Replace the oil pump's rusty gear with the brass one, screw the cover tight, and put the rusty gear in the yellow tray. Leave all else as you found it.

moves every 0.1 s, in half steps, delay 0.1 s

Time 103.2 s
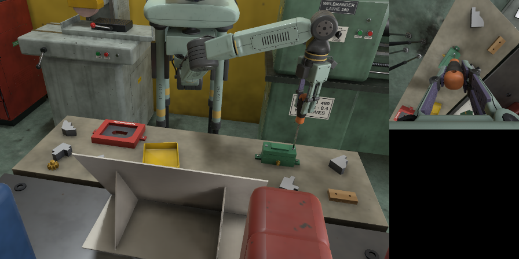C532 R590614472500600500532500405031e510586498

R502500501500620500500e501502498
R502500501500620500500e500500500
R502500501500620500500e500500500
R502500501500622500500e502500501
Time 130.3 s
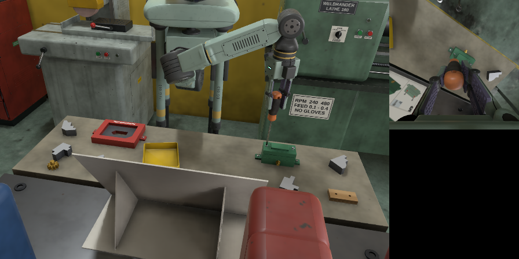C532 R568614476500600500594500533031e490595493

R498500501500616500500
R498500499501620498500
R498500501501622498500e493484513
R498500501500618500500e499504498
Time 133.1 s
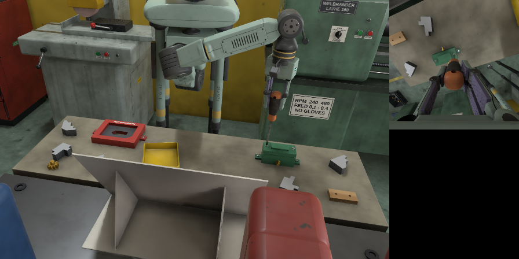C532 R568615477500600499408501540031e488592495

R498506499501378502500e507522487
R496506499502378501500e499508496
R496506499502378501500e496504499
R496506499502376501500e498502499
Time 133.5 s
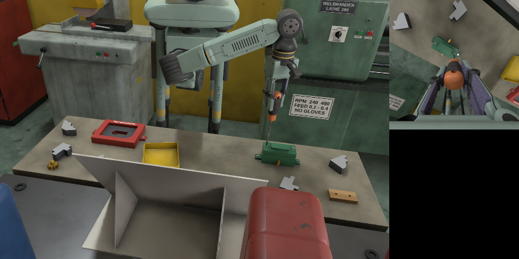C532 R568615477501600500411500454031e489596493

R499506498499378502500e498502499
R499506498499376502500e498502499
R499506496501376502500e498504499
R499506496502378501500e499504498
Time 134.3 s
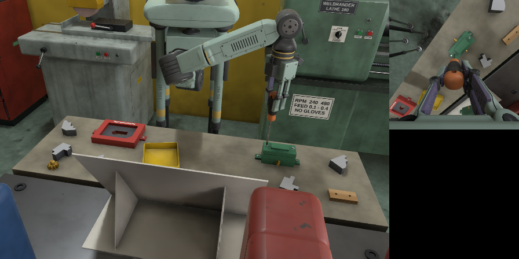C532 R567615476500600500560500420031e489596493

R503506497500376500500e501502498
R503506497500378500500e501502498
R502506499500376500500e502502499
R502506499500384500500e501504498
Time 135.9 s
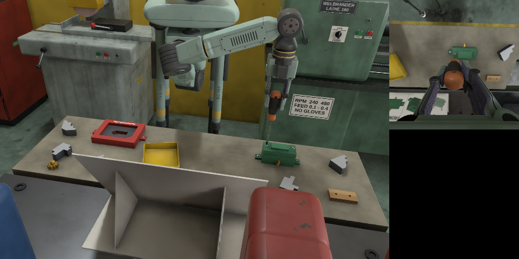C532 R568614476500600500596500474031e488590496

R498498501501622498500e497504497
R498500501501622498500e497504497
R499500502500620500500e500500500
R501500504499618502500e502502499
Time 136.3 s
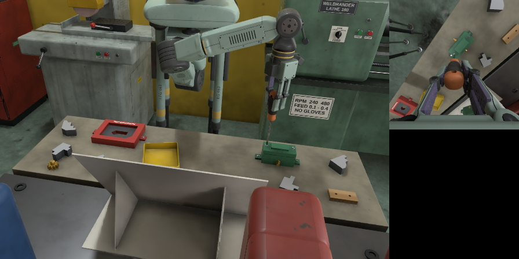C532 R567614476500600500541500409031e486588498

R501500504500620500500e501496502
R501500502500622500500e500498500
R499498502500620500500e503504497
R501500502500622500500e502498501
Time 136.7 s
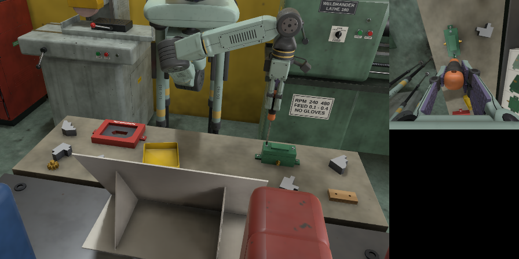C532 R567614477500600500467500406031e487587498

R502500501500622500500e502500501
R502498501500620500500e504500499
R504500501500620500500e502502499
R502500499500620500500e505504495
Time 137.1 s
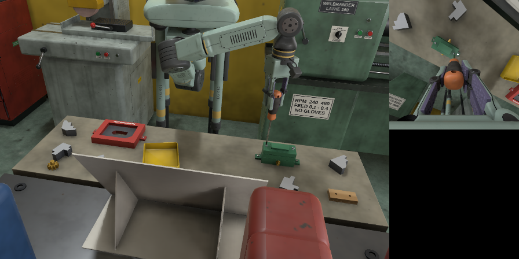C532 R568614477500600500403500475031e487588498

R502500499500624500500e502500499
R502500499500620500500e501498502
R502500499500622500500e502498501
R501500498500622500500e501494504
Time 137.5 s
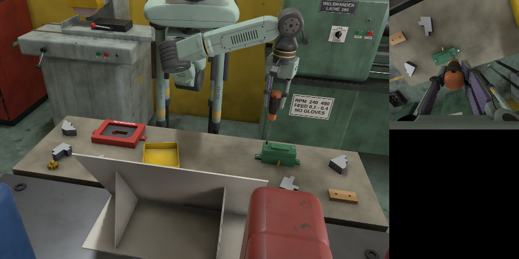C532 R568614477500600500419500559031e487588498

R501500498500612500500
R501506498500570500500e496488509
R500510500500518500500
R500510500500456500500
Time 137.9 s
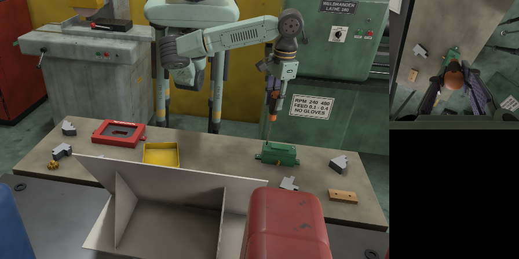C532 R568615476500600500471501596031e487585500

R499506502502408501500
R499506502502384501500
R498506501502376501500
R498506501502376501500
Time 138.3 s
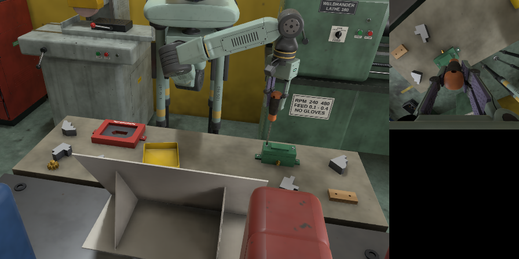C532 R568615477500600499419500559031e488590496

R498506501502376501500e506530483
R496506499502374501500e503518490
R496506499502378501500e499508496
R496506499499376502500e499506498
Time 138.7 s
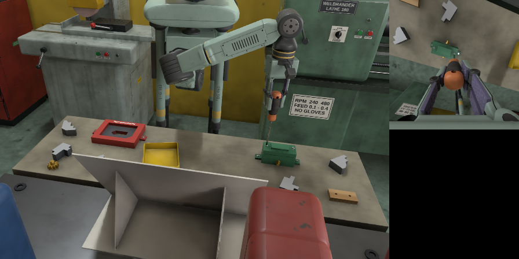C532 R568615477501600500403500475031e489595493

R498506499499378502500e498504499
R497506497501376502500e498502499
R497506495501378502500e498502499
R497506495500376500500e499502498
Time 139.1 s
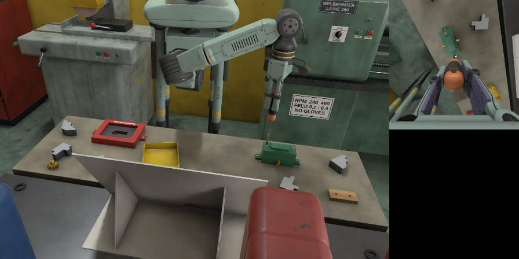C532 R567615477500600500456500410031e489596493

R499506498500376500500e498502499
R499506496499378502500e500502500
R501506496499378502500e502502499
R501506496500380500500e501502498
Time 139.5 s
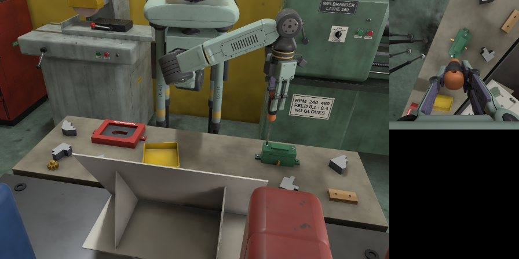C532 R567615476500600500532500405031e489596493

R501506496500378500500e501502498
R501506496500376500500e501502498
R503506497500376500500e501502498
R502506499500378500500e501502498
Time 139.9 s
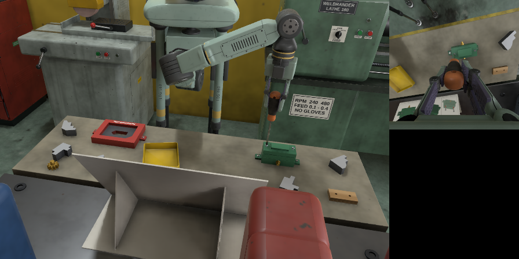C532 R567615476500600500596500473031e489596493

R502506499500382500500e502502499
R502508499500426500500
R502508501500468500500
hold
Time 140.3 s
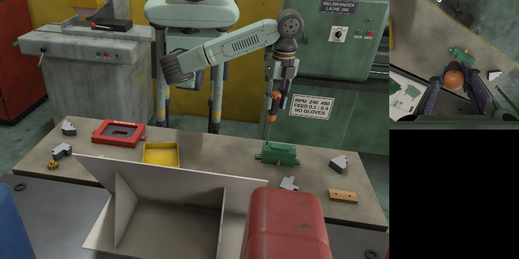C532 R568615476500600500593500537031e490596492

hold
R501500498
R501492498502506501500e500484508
R500492500500548500500
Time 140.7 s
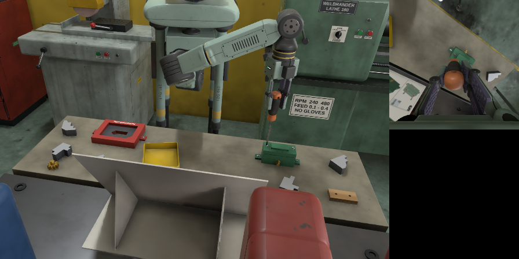C532 R568615476500600500593500538031e490596492

R498496501500592500500
R498502501500614500500
R496502499500620500500e489476518
R498500501500622500500e493482513
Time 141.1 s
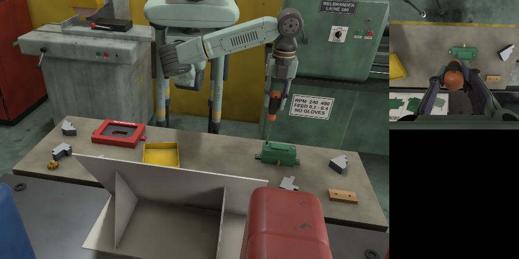C532 R568614476500600500596500474031e488590496

R498498501500622500500e495496503
R499498502500620500500e497494503
R501500502500620500500e499500502
R499500504500620500500e501504498
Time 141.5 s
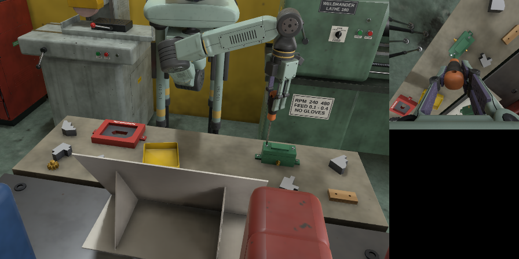C532 R567614476500600500541500409031e487587498

R499500504500618500500e498498501
R501500502500620500500e500498500
R501498502500622500500e503502497
R502500501500620500500e502502499
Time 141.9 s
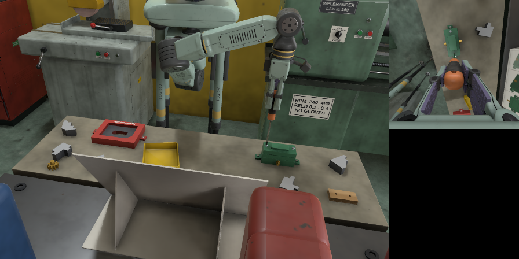C532 R567614477500600500457500410031e487587498

R502500501500622500500e504502499
R504500501500620500500e504500499
R504500501500620500500e502498501
R502500501500622500500e502502499
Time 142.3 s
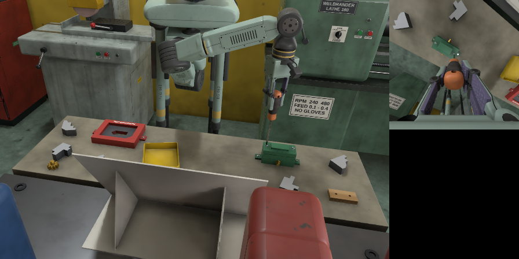C532 R568614477500600500403500475031e487588498

R500500500500622500500e502500501
R502500499500620500500e504498501
R502498499500620500500e504498499
R501500498500620500500e501494502
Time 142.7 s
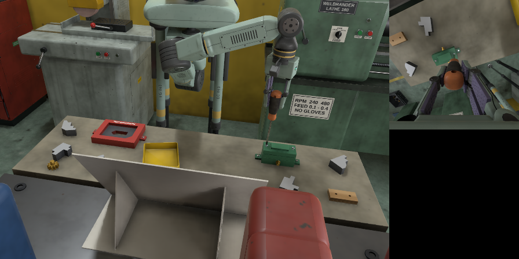C532 R568614477500600500419500558031e487588498

R499500496500614500500
R501506498500570500500e497488510
R500510500500518500500
R499510502500456500500
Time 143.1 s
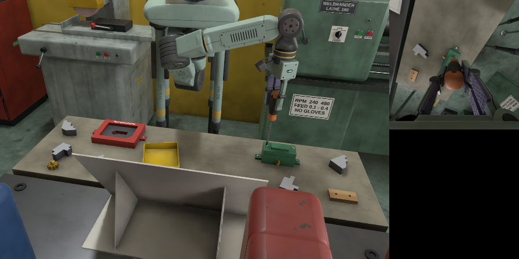C532 R568615476500600500471501596031e487585499

R499508502502408501500
R500508500501384502500
R498508499502378501500
R498506501502376501500
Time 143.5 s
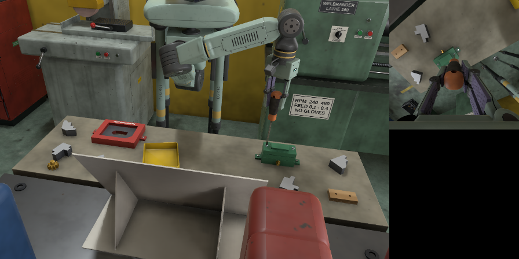C532 R568615477500600499419500559031e488590496

R498506501502376501500e506530483
R498508499502378501500e503516490
R496508499502376501500e497508495
R496508499502376501500e497504497
